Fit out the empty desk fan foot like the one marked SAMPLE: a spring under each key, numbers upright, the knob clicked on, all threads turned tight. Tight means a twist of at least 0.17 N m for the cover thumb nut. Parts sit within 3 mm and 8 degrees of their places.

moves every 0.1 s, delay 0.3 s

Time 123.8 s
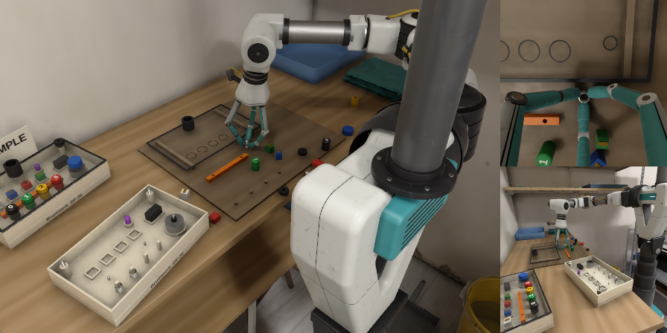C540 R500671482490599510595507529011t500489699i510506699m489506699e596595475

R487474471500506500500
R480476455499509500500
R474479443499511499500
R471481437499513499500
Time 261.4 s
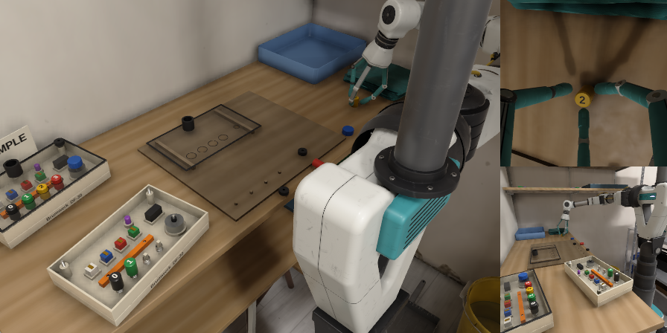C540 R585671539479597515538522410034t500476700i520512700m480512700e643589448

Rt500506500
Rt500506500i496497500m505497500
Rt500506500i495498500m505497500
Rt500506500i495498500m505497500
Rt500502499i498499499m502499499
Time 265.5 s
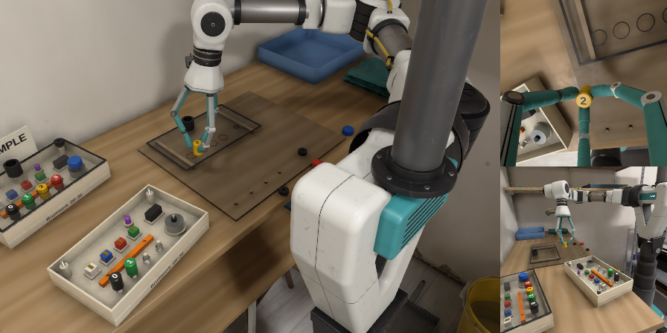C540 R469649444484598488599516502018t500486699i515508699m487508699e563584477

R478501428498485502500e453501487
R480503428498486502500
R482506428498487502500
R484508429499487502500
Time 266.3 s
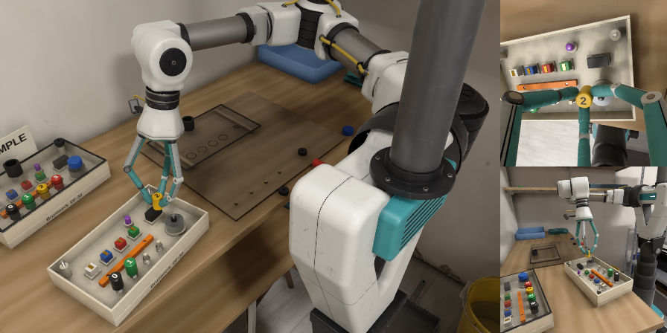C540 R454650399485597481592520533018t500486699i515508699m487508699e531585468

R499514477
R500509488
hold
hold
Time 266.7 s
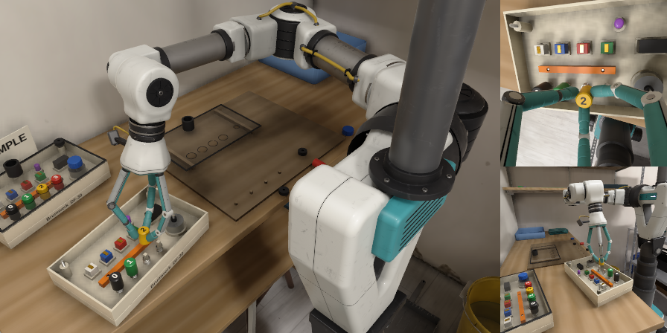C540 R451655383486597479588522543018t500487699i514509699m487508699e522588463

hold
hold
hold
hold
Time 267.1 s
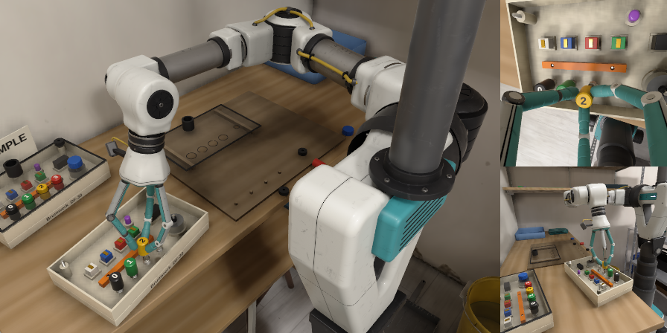C540 R451657382485596478587523544018t500487699i514509699m487508699e522589463

R500500499
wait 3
R500500499501500499500
R500500498503501498500
R499500497506502496500
R499501496
R499503497
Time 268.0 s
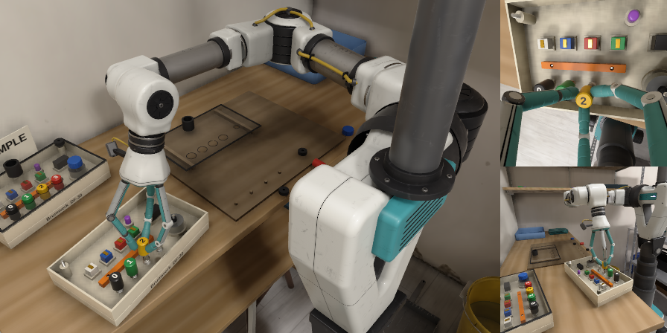C540 R451657382486597479587522544018t500487699i514509699m487508699e521589462

R499505498
R500506500
R500506499
R500506499
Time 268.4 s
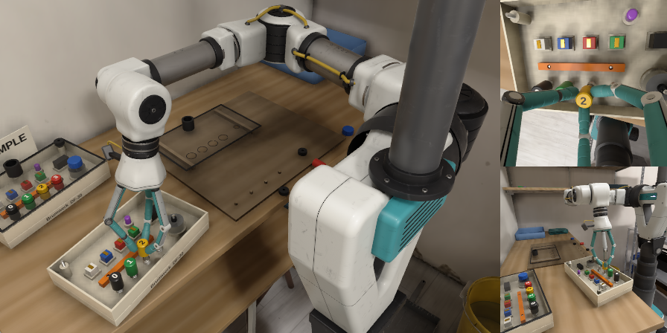C540 R451658381489598483589518543018t500487699i514509699m487508699e518587460

R500506498
R500506499t500505499i489495496
R500505499
R500505499
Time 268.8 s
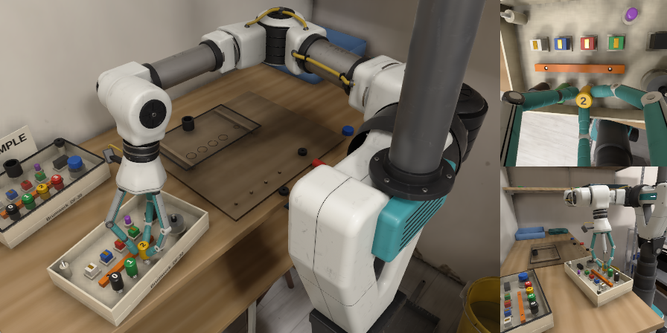C540 R451661381489598483589518543018t500487699i514509699m487508699e518589460

hold
hold
hold
hold
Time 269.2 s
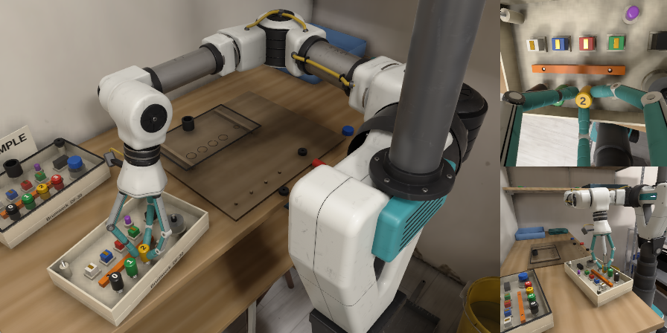C540 R451662382489598483589518543018t500486700i514509699m487508699e518590460

Re501509500
Re501519500
Re501526499
hold
hold
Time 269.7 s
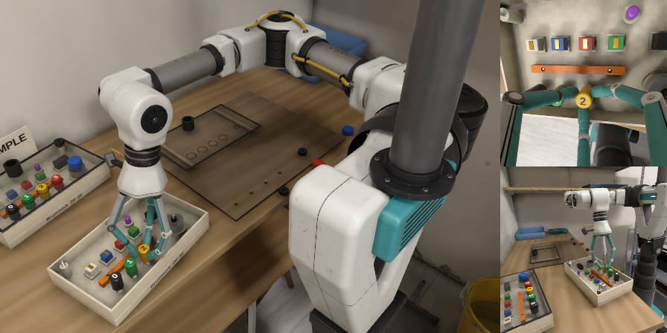C540 R451662382489598483589518543018t500486700i514509699m487508699e518591460

hold
hold
Rt500504499i493497498m507497498
Rt500501500i498499500m502499500
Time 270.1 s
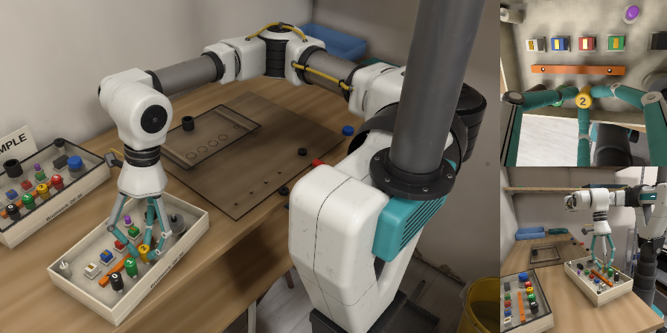C540 R451662382489598483589518543018t500486700i514509699m487508699e518596460

Rt500499500i501500500m499500500
Rt500498500i501501500m499501500
Rt500498500i502501500m499501500
Rt500497500i502501500m498501500
Rt500496500i503502500m497502500
Rt500496500i501501500
Rm499500500
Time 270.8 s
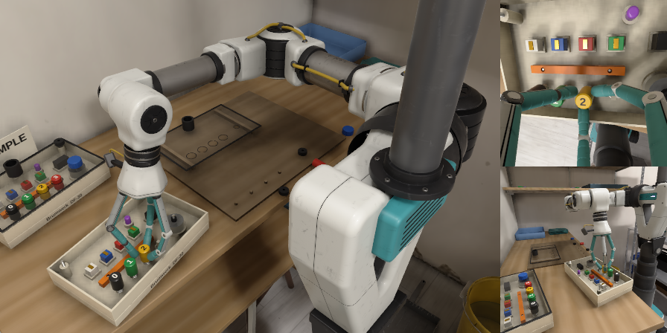C540 R451663382489598483589518543023t500484700i516510699m484509700e518596460

hold
R501497498i500499500
R501487499
R505478503i501500500
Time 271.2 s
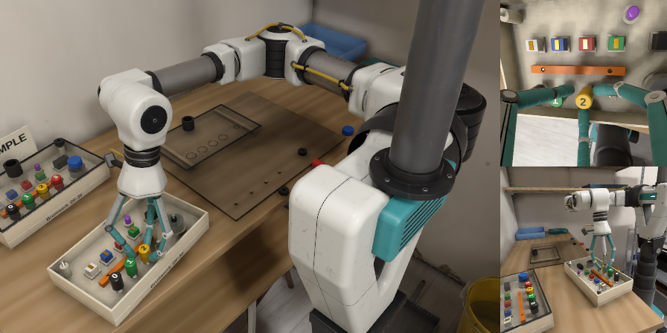C540 R451663382489598483589518543029t500479700i517511699m482510700e518596460

R517476514501499499500
R531480526502497499500
R544486537502496499500
R551491544503496499500
R555494547503495499500
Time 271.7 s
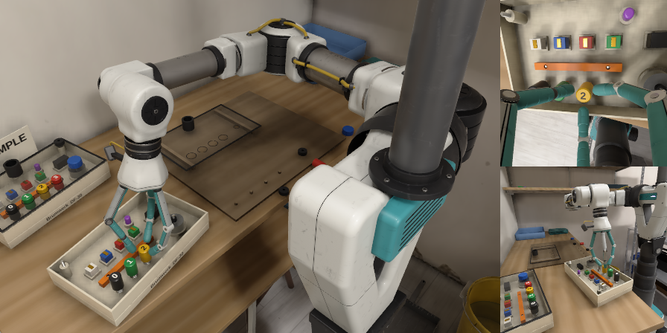C540 R454657384489598484588517543029t500479700i518511699m482510700e522593463

R556495547503495499500
R556497547503494498500
R556498547504494498500
R555499546504494498500
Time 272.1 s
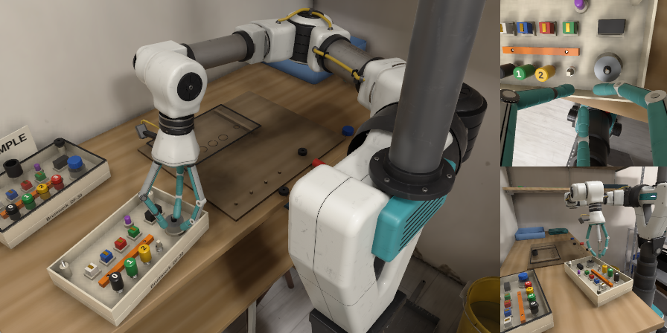C540 R470654398490598486586516548029t500479700i518511699m482510700e542592472

R555500546504494498500
R556500546504494498500
R556501547504494498500
R556501547504494498500e584496495
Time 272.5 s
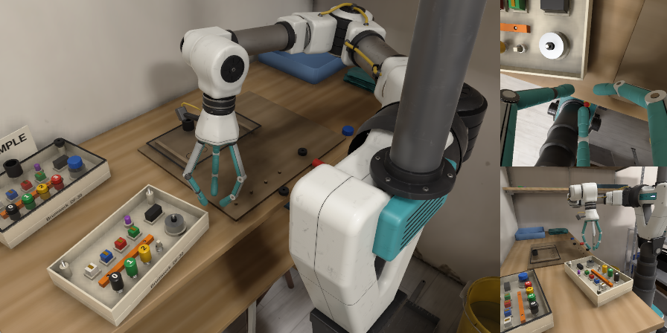C540 R488654413492599489583513554029t500479700i518511699m482510700e565592477

R556502547504494498500e584494489
R555502547504494498500
R555503546504494498500
R555504546504494497500
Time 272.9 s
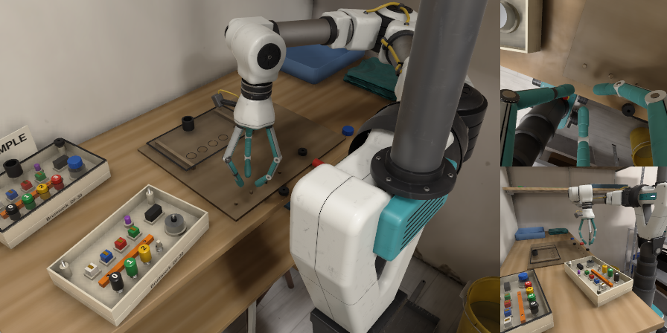C540 R507655429494600492579509560029t500479700i518511699m482510700e591591476

R555505547503494497500
R555506547503495498500
R554507546503495498500
R551508542503495498500
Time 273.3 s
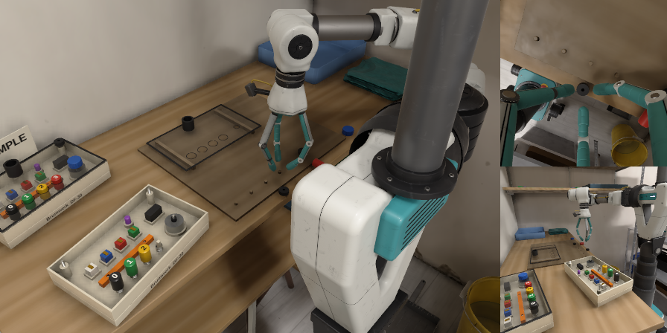C540 R525656444497600496575505565029t500479700i518511699m482510700e615590468

R544509536503495498500
R533513527
R522515518502497499500
R512512510
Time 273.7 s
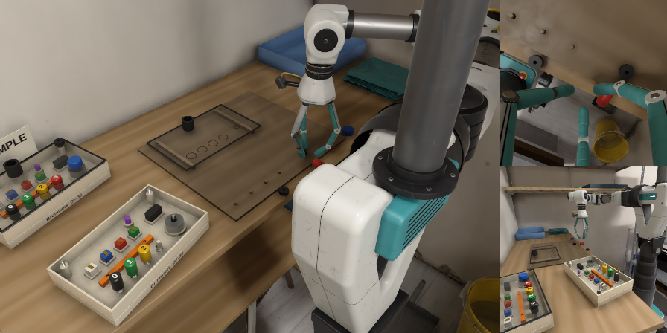C540 R542659459499600498572502570029t500479700i518511699m482510700e633589457

hold
hold
hold
Rt500497500i499499500m501500500
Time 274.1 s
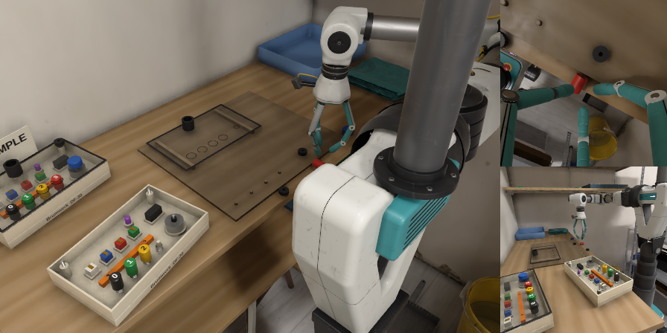C540 R550663465500600500569500572029t500479700i518511699m482510700e638588453

Rt500498500i498499501m502499501
Rt500498500
Rt500498500i498499501m502499501
Rt500498499m503499500
Rt500498499i498499500m503498500
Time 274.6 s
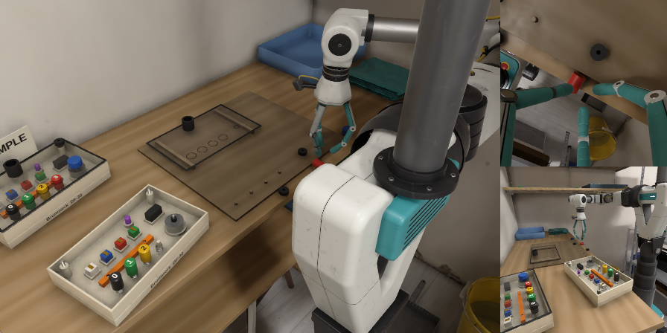C540 R550663465500600500569500572029t500477700i517510700m483510700e638588453

Rt500497500i497498500m503498500
Rt500496500m503498500
Rt500496500i497498500m504498499
Rt500496500i497498500m504498499
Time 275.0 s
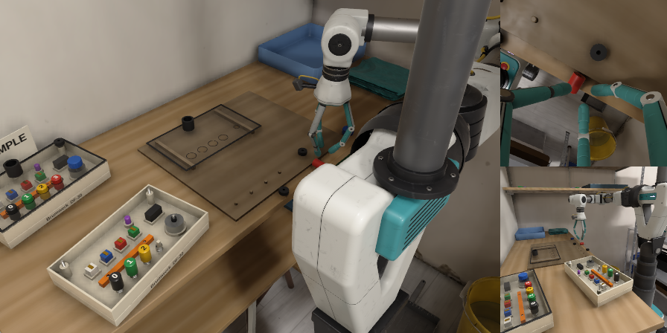C540 R550663465500600500569500572026t500474699i515508700m487508701e638588453

Rt500495500i497498499m504498499
Ri497498500m503498500
Rt500496500i497498499m503498499
Ri497498500m502499500
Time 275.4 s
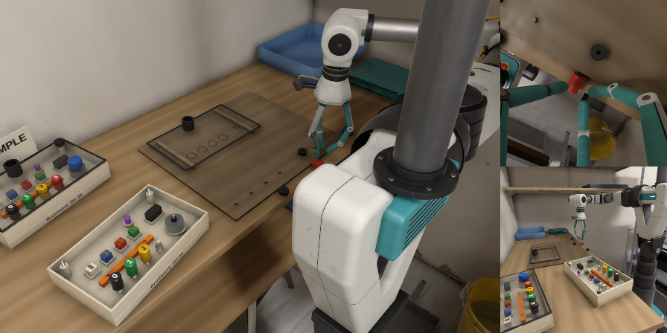C540 R550663465500600500569500572023t500469699i511506700m491505700e638588453

Rt500498500i497498499
R500500498
R500504498500501500500
R499508498i499500500
R499510498
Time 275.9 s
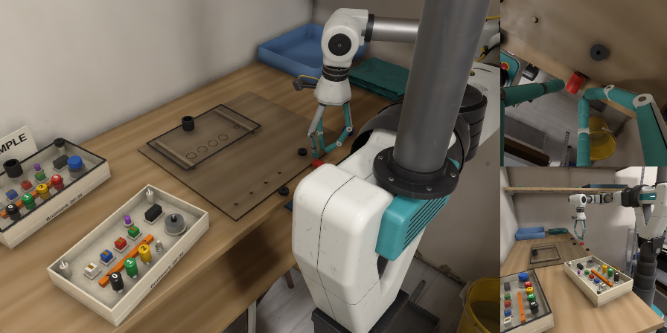C540 R550663465500600500569500572021t500464699i507503699m494504700e638588453

R499512499
R500515499
R500517498
R500516498
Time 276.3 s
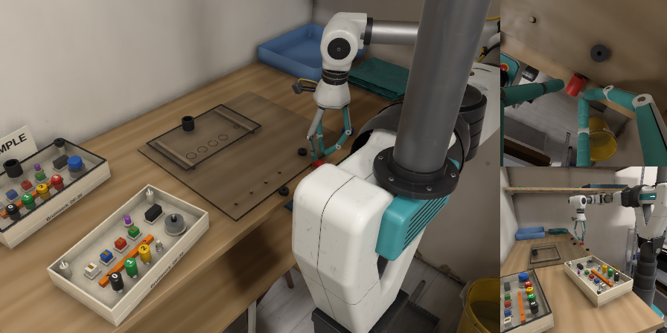C540 R550667465500600500570500571021t500464699i506503699m494504700e638589453

R500513498
R499508497
hold
hold
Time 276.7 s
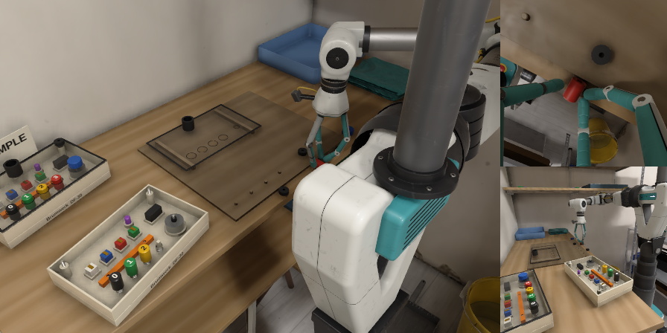C540 R550672465500600500570500571021t500464699i506503699m494504700e637589454

R499499498
hold
hold
hold
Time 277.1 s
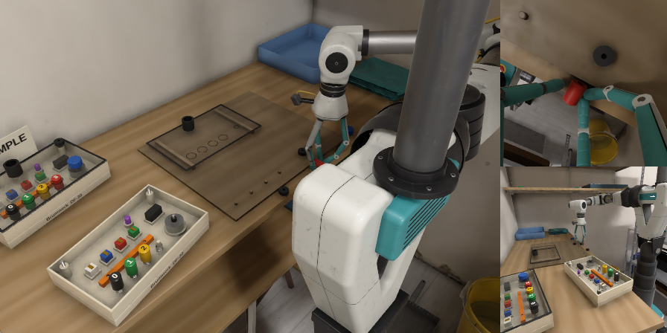C540 R550673465500600500570500571021t500464699i506503699m494504700e637589454

hold
hold
Rt500502501
hold
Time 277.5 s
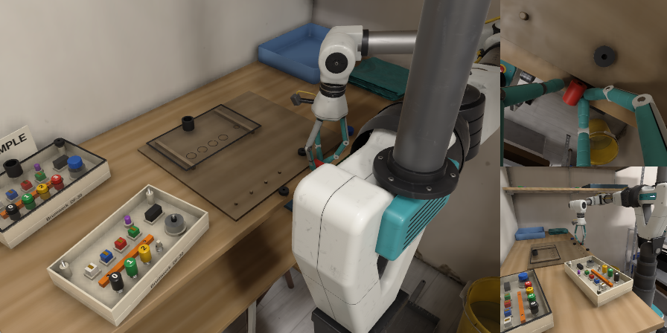C540 R549673464500600500570500572021t500464699i506503699m494504700e637589454

Rt500503500
Rt500504500
Rt500504500
Rt500503500
Rt500504500
Rt500504500
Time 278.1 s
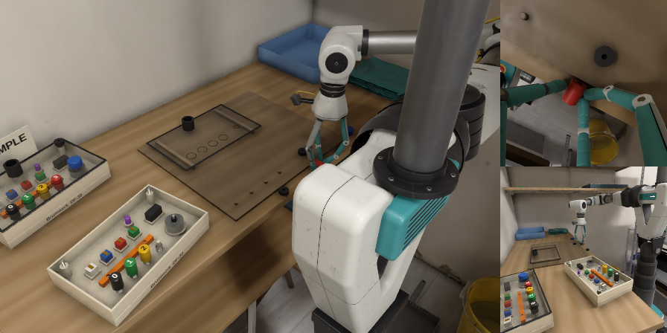C540 R549673464500600500570500571018t500469700i506503699m494504700e637589454

Rt500504499
Rt500505499i499498500m501498499
Rt500505499m502497499
Ri499497500m502496499
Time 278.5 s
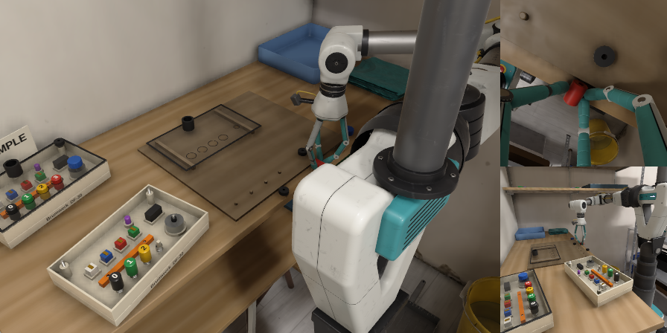C540 R549673464500600500570500571016t500472700i506504700m494504700e637589454

Ri499496499
Rt500505499m502496499
R500493499
R500483499
R491474498
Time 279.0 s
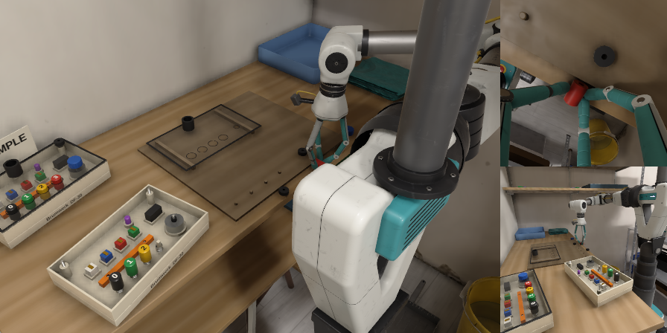C540 R549673465500600500570500571015t500473700i506504700m494504700e637589454

R477470497
R459474496
R444480496e447505535
R434487495e435504538
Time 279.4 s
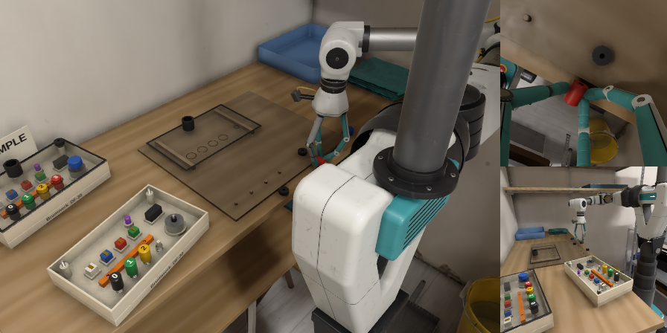C540 R548668465500600500570500571015t500473700i506504700m494504700e635589455

R430492494
R429497494501500500500
R429500494
R433504495
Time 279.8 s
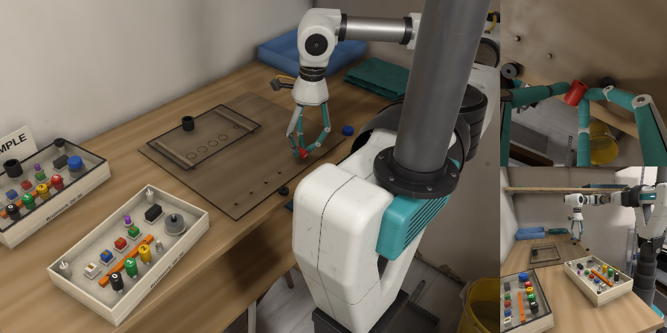C540 R531662464500600500570500572015t500473700i506504700m494504700e617591468

R439508495
R452513496
R468518496
R483519497
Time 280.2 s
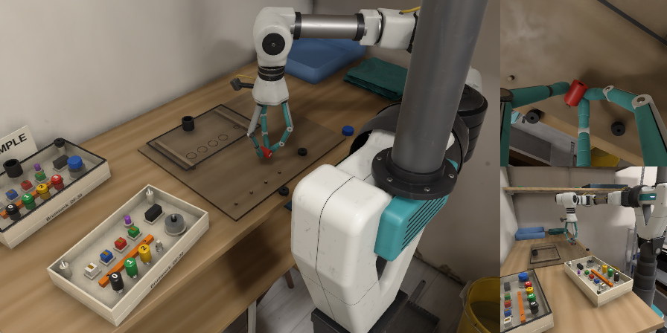C540 R509663463501600500570500571015t500473700i506504700m494504700e594593475

R493516498
R497510498
R499506499
R500503499
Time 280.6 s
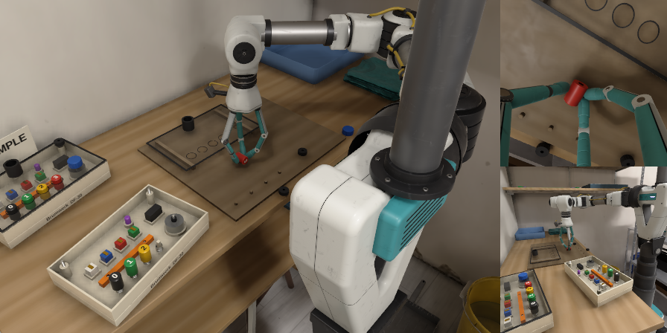C540 R498669463500600500570500571015t500473700i506504700m494504700e586595477

hold
hold
hold
Rt500497500i499500500m500499500
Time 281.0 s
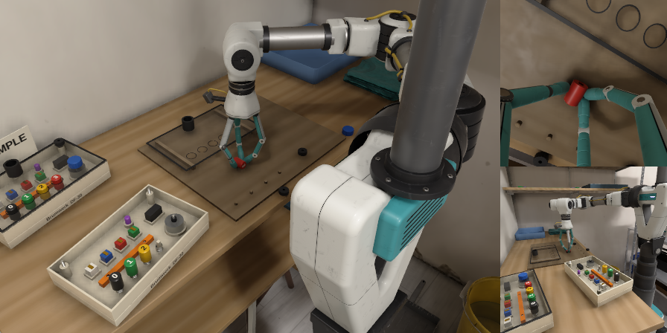C540 R498671463500600500570500571015t500473700i506504700m494504700e585596477

hold
Rt500497500
R500499498t500497500
Rt500497500
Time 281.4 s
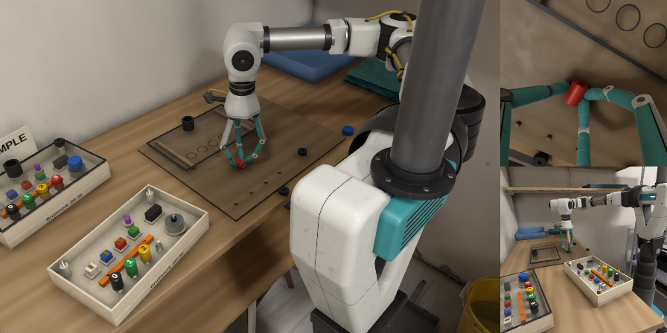C540 R498671463500600500570500571016t500471700i506504700m494504700e586596477

Rt500497500
Rt500497500
hold
hold
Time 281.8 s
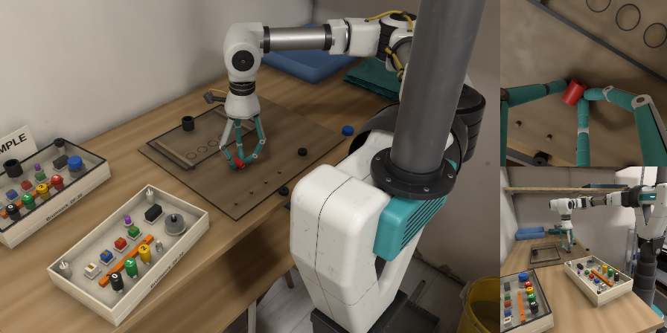C540 R498671463500600500570500571019t500467700i506504700m494503700e586596477

hold
R501498500
R503497502
R503490502
R502482501
R501471499
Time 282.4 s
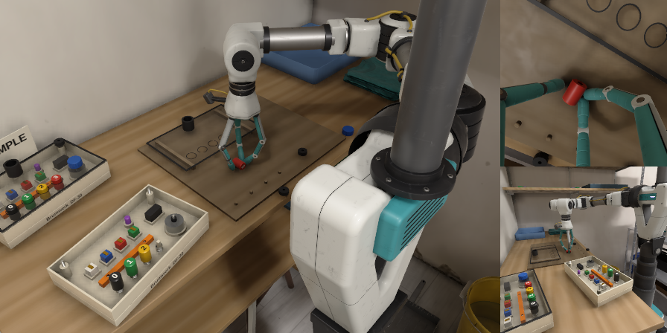C540 R498671463500600500570500572020t500465700i506504700m494503700e586596477

R500466498
R500472498
hold
hold
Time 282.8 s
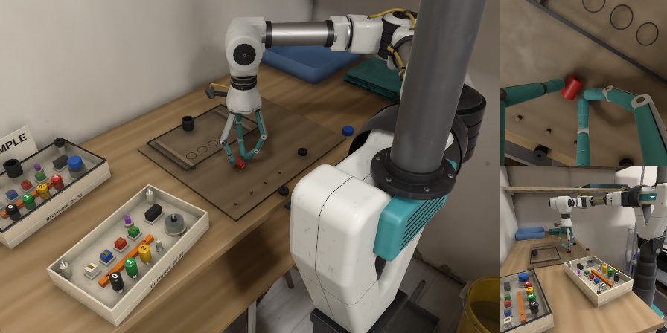C540 R499666464500600500570500572020t500465700i506504700m494503700e587594477

hold
hold
R502495496509500509500
R505494494518501518500
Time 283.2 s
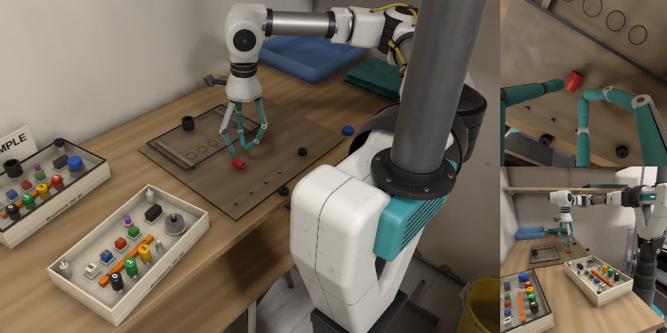C540 R499660464500600500570500571020t500465700i506504700m494503700e586593477

R509495489528501528500
R510499486531501532500
R508506486528500530500
R504510489522500524500e538505489
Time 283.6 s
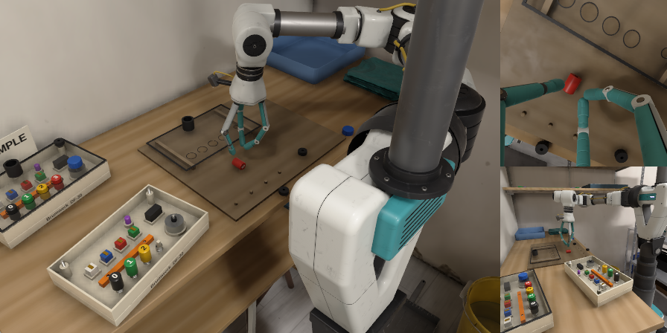C540 R499659464486598516571499571020t500465700i506504700m494503700e595592475

R502509492513500515500
R500504495507500508500
hold
hold
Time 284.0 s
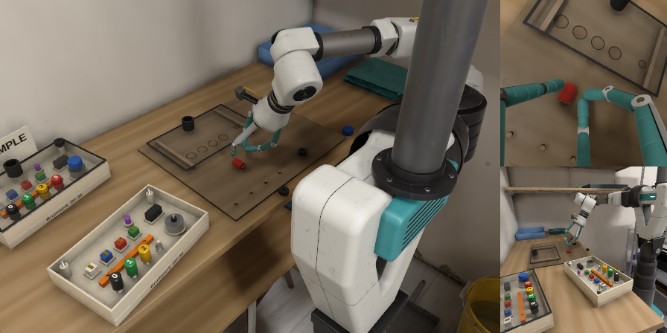C540 R499661462460582541571499570020t500465700i506504700m494503700e607593472

hold
hold
R501503499
R501507498
R501511498
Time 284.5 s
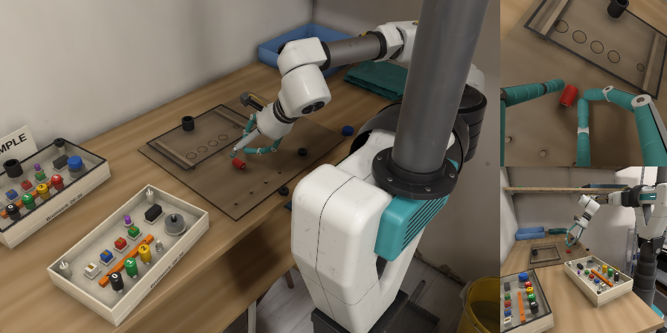C540 R499661462458580543571500570020t500465700i506504700m494503700e608594471

R501512498
R500515498
R500516498
R500517498
